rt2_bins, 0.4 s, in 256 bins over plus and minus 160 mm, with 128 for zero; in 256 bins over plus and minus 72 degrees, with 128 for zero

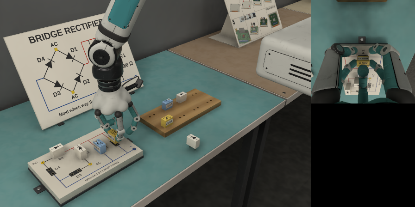R 509 305 64, 0 -5 -100, -60 80 -4, 38, tips 0 -37 146, 35 -11 147, 13 19 148, 12 -17 93, -22 -8 148. Camera -124 735 632, 62 -58 -53, -67 -74 1

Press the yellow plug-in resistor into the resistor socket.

0 128 128 118 128 128 128 217 128 128 128 128 128 128 132 130 130 128 128 128 125 126 130
